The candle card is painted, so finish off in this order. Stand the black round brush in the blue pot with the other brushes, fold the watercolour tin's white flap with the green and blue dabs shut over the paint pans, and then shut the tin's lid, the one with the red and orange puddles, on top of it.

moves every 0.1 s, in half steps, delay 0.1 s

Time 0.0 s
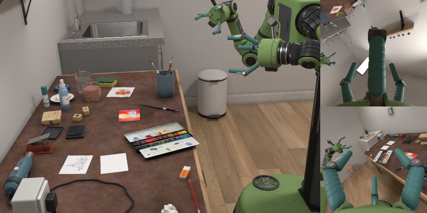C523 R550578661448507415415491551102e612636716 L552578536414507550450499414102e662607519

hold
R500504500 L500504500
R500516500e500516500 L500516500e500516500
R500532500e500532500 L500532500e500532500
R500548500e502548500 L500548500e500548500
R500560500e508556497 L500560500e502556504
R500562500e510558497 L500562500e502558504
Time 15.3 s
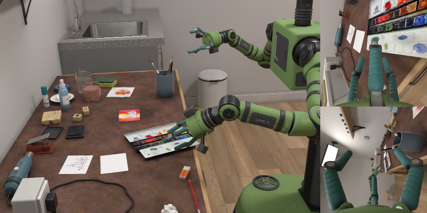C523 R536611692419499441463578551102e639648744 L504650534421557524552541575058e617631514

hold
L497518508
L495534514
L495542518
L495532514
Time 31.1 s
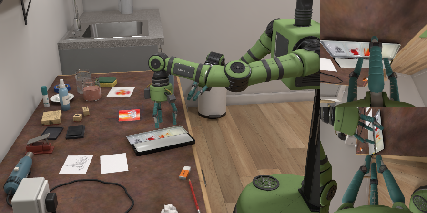C523 R526643598450542424445552565014e583655693 L498655577504599485565509575066e563608566

R488540379510508503500
R487534385508512503500e497484391
R490528397506512502500e468454429
R493520411504512502497e422400468
R492520425502514502500e399354482
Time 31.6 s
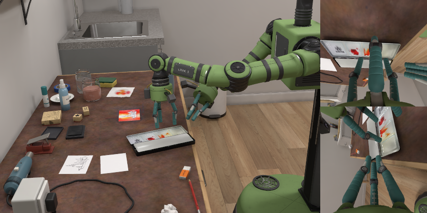C523 R524651571444546431449546572013e577647674 L498655577504599485565509575066e563608566

R488522431502516502500e413338463
R483526432502516502500e449360432
R483520440502514502500e484406426 L500500498
R488512455500510500500e503450440
R494504475500506500500e505476462
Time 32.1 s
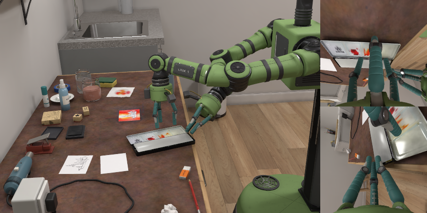C523 R521655559436545438455544578011e566622662 L498655576504599485565509575066e563608566

hold
hold
L500500500
hold
L500502500
R500506498 L500516498
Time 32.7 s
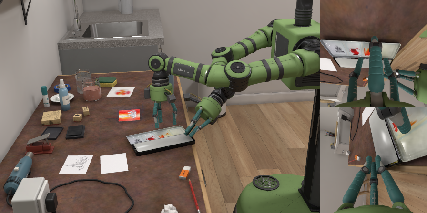C523 R520656556435545439457544579011e566620660 L498655576504599485565509575066e563608566

R500512500e500496498 L502534496
R500518500e498490496 L502544494
R500516500e498488496 L503542492
R500512500e498488496 L503528492
R500510500e498490494 L503516492
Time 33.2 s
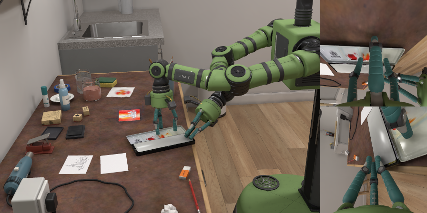C523 R520658556435545439457545578011e566619660 L499662575504599485565509575066e563612565

L503508490
L503506488
L505506484
L505504482
L505500484
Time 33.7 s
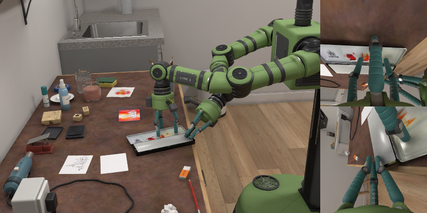C523 R520658556435544438456545578011e566618659 L500662573503599486565509575066e564613562

L503496488
L500490496
L498486498
L500482498
L500480496
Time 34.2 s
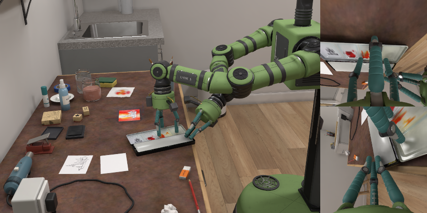C523 R520658556435544438456545578011e566618659 L500660573504599485565509575066e564612561

L500478496
L500476494
L500482494
L500490496
hold
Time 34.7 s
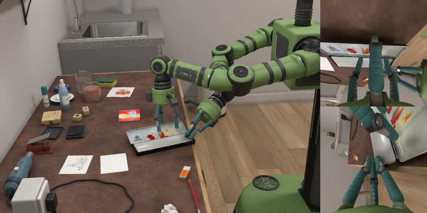C523 R520658556435544438456545578011e566618659 L500656572504599485565509575066e564610561

hold
hold
L500490494
L501478488
L503468484496500500500
L506464480494500500500
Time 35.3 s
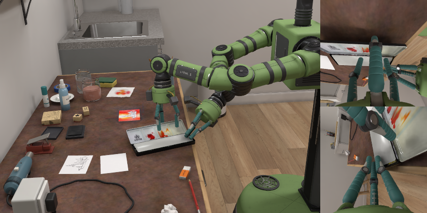C523 R520658556435544438456545578011e566618659 L500653571504599485565509575066e564609560

L508464477490500499500
L508464475486500499500
L508466471482500499500
L510468471478500498500e501474490
L511472467478498498500e501468486
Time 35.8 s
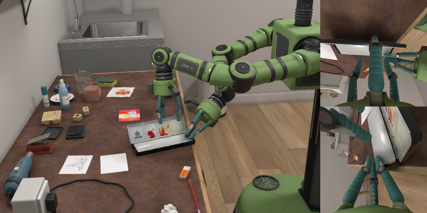C523 R520658556435544438456545578011e566618659 L502645566504597476565516574066e564605558

L511476467478498498500e503472486
L508486475e503482488
L503494488492500497500
L500500496
hold
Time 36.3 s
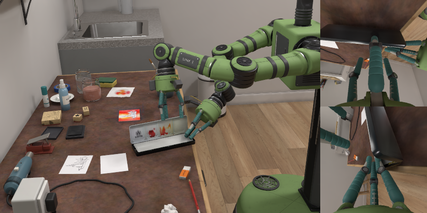C523 R520658556435544438456545578011e566618659 L504641561505593464565524572066e565601556

hold
hold
hold
L498504498
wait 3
R500502500 L501500492498500500500
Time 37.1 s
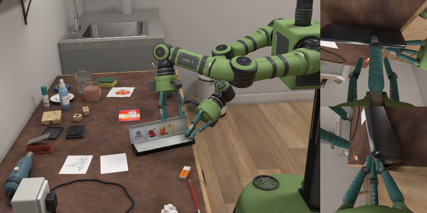C523 R520658556435544438456545578011e566618659 L504642561506593464565524572066e565601556

R504492502 L503498486496500500500
R521488514 L506498480494500500500e507490483
R542482527500500498508e483482531 L508496479e508486481
R557480545500498500500e476466546 L510498477e510488475
R557478561500494500527e471448558 L510500473504500500500e513492469
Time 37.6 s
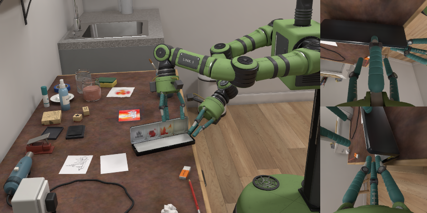C523 R528655562436545438456545578022e563615664 L506641557506592461565526571066e566599553

R546476580500490500500e469438580 L511508469510500501500e517492461
R532470595500484498530e472438602 L509512463514500501500e522492456
R522466604502480498500e480462623 L509526459520500502500
R519464608502478500532e489468632 L508538452526502502500
R517464608500478500500e499466632 L506552452528502502500
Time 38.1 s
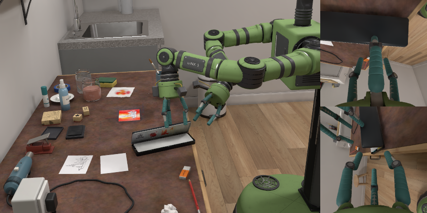C523 R534649580443546432448544573070e558604686 L507645549505596472565518574066e570599543

R518464606500478500527e511472635 L504560454528502502500
R516466600500480500500e522490630 L501560466520500502500
R513466589500482500511e529504619 L500554478
R511478567500486500500e525504586 L501544492
R506484545e520506556 L500534496
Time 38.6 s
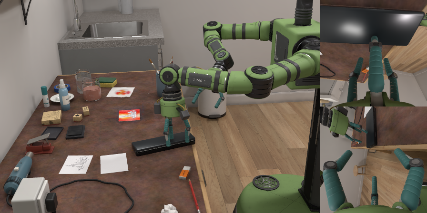C523 R538642601453546424438544565102e562602712 L508656542504599485565509575066e574605538

R502492522500494500500
hold
R498502500
hold
hold
